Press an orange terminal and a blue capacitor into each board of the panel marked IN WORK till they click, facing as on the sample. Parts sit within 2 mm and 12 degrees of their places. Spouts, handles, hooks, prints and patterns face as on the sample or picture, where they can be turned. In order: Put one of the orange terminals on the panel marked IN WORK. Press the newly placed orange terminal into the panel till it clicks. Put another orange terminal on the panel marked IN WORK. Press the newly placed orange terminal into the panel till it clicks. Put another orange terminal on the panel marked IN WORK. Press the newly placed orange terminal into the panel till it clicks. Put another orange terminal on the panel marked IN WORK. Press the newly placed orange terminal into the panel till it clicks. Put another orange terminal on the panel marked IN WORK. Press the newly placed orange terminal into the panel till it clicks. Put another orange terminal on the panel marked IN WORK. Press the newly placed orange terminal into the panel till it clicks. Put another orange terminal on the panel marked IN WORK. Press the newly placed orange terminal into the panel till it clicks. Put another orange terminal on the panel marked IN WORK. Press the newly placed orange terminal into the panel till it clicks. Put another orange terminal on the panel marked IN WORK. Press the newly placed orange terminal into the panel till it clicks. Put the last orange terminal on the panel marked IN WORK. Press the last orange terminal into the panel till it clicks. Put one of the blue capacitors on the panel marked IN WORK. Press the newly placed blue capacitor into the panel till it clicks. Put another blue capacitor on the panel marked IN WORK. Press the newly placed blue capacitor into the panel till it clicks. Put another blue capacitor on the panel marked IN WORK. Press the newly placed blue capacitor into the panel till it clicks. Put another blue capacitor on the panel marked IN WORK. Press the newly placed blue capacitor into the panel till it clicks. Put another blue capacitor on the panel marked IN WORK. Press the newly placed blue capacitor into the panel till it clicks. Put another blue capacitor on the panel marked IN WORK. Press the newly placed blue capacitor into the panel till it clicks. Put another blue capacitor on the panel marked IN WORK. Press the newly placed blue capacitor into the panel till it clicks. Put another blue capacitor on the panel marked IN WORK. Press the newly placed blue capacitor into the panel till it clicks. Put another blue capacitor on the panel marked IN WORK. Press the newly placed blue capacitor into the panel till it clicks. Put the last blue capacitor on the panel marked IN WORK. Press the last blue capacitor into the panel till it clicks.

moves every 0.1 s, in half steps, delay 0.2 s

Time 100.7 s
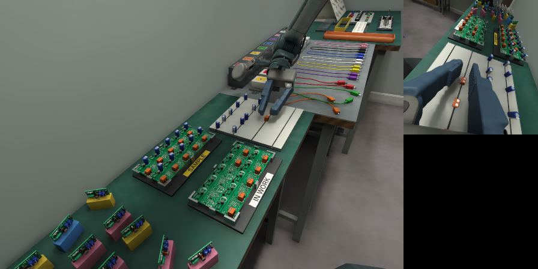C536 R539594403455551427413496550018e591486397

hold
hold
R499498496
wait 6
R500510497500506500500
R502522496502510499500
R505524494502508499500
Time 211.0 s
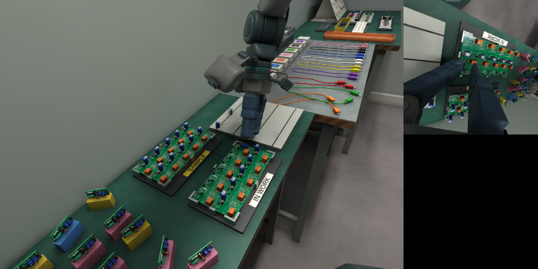C536 R521591369481590460449456426018e566449365

hold
hold
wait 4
R502508499500498503497
R502518499500498503495
R502522499
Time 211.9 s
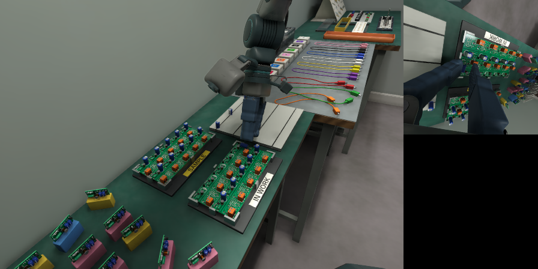C536 R521593369480590460449456426018e565450365

R500520500
R502516499
R500510497
R502506496
R502506496
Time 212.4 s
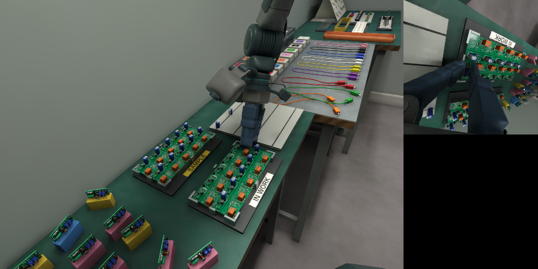C536 R521598369480589460450455426013e564455367

hold
hold
hold
hold
hold
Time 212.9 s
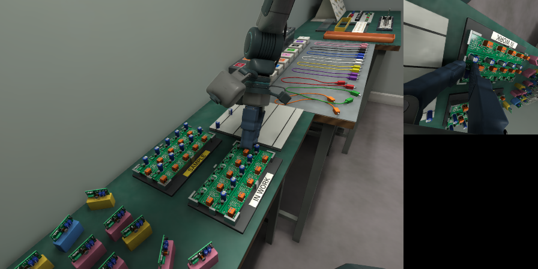C536 R521599369480589460450455426012e564455367

hold
hold
R502500499498498501503
R503500498498498501503
R504504499500500500503
R504508499501500502497
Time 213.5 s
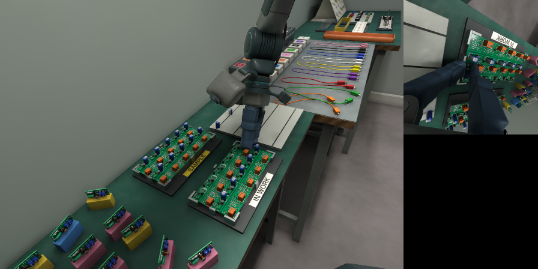C536 R521599369480589459450455426012e564456367

hold
R503506498500500500500
hold
hold
hold
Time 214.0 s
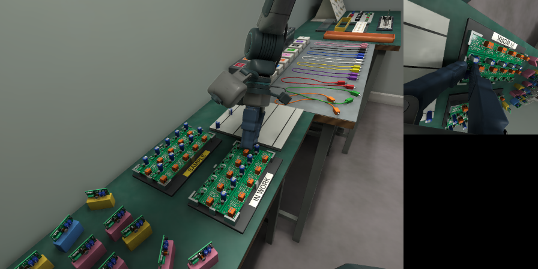C536 R521599369480589459451455426009e564456367

hold
hold
R500502497496498495500
R500500500493496490500
R501500502494496492500
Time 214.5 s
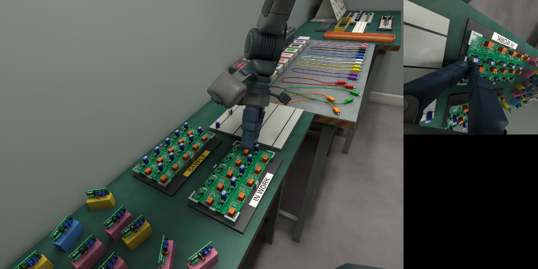C536 R521599369480589459451455426009e563457367

R501502502
R503504498
hold
hold
R502504496500500500497
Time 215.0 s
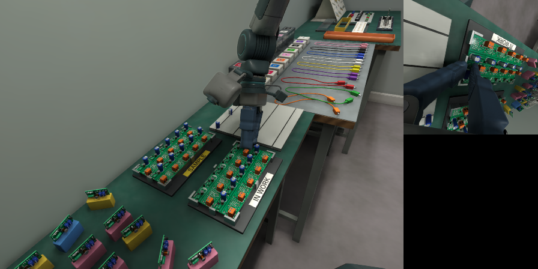C536 R521600369485589456450455426009e563458368

hold
hold
hold
hold
hold
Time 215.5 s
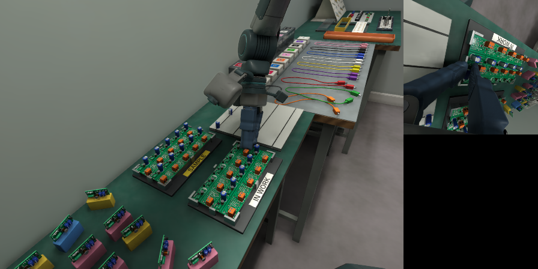C536 R521600369485589456450455426008e563458368

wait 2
R502498496
R500492497
R500482497
R500472500
R500468500
R500466500
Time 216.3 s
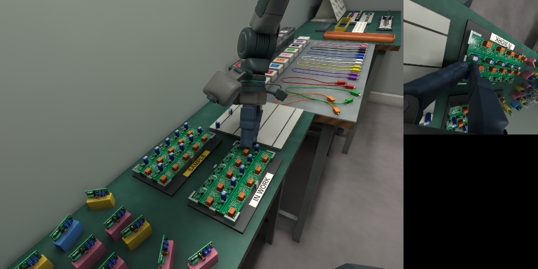C536 R521597369485589456450455426008e563456367

R502474499
R502486499
hold
hold
hold
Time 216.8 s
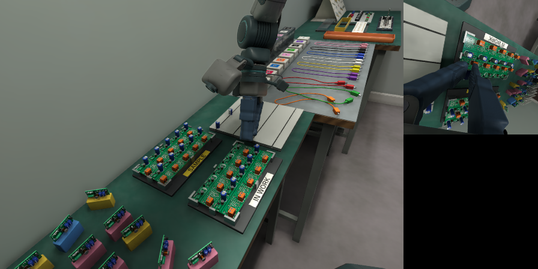C536 R521592369485589456450455426008e565452366

R502496499502498499500
R503494500503494498500
R503492500505488496500
R504492499508482494500
R506492501511476492500
R510490503514472489500
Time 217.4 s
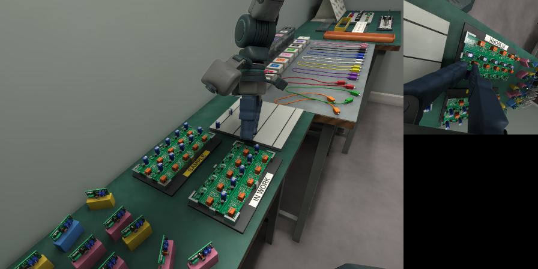C536 R522592369490590457454458422008e563451364

R511490504516466488500
R514488505519462486500
R514490505521460485500
R515490507521458485500
R518494507519458486500
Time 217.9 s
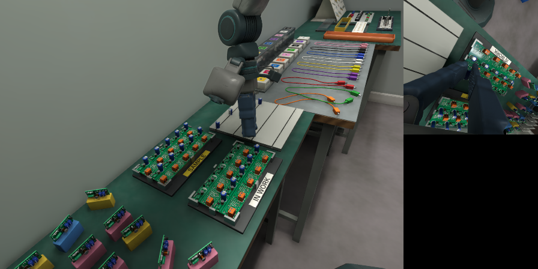C536 R524590371511595471476474406008e559449356

R518496507519460486500
R519496506518458484500
R520496507518456484500
R520496507518456484500
R519496509518458484500
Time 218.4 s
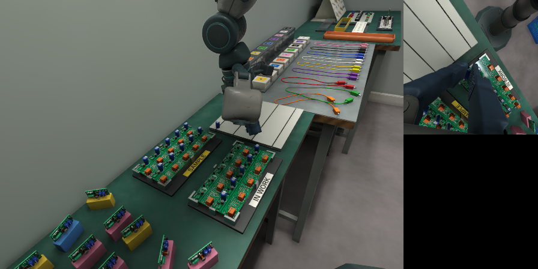C536 R529589373531595496511492401008e554448347

R520496507515456484500
R522496509515456484500
R520496507514456482500
R520496507513456483500
R520496507513456483500
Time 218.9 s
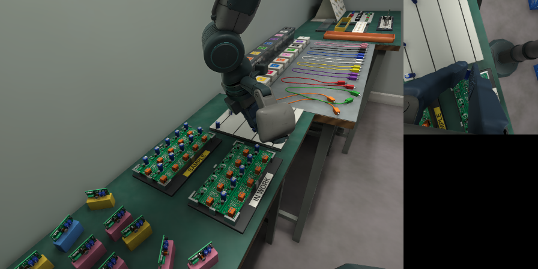C536 R534588375540588524548502413008e550449339

R519496509514456485500
R519496509514456485500
R519496509515454484500
R518494507517456485500
R518494507516458488500
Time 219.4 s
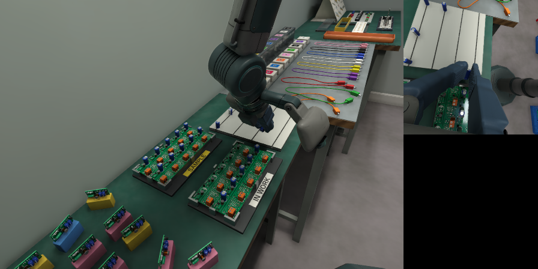C536 R538588377537578550579501439008e547450332

R516494508518458491500
R515496507520458493500
R512496506522458496500
R510498507523460498500
R509500506524460499500
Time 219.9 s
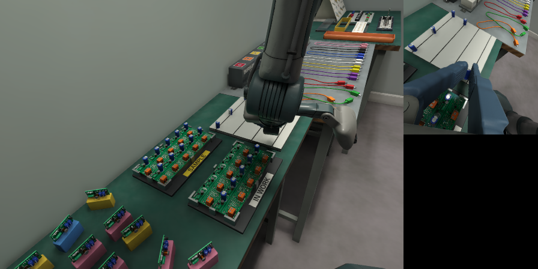C536 R541587379520565574597500474008e543453326

R506502505524460502500
R505504504526460505500
R504506505528460507500
R501508502529460509500
R500508503526460508500
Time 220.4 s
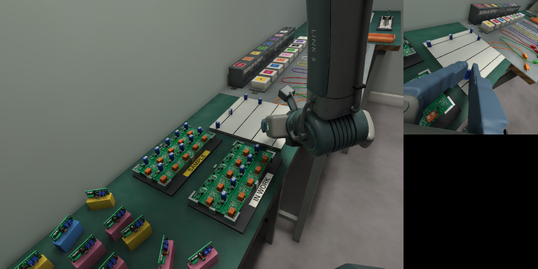C536 R542588381489546588599503511008e538467325

R498510501523464508500
R497510500522468509500
R498510497520472507500
R499510498516476505500
R500510500514480505500
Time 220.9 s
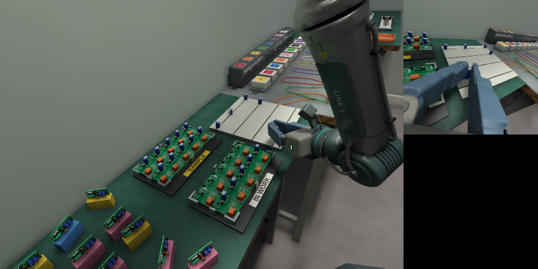C536 R541591381457524587590503543007e536490334

R500510500510486503500
R502508499507490502500
R502506499506494501500
R503504500503496500500
R500502500
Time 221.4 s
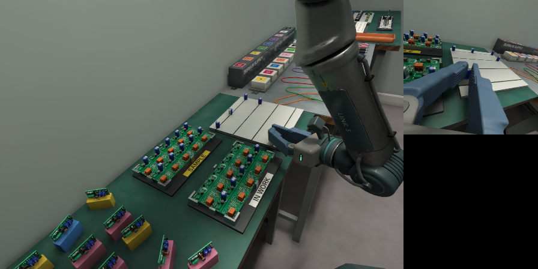C536 R540594381445514582583500556007e538500342

hold
hold
hold
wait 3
R503504498503494498500
R504510495506488498500
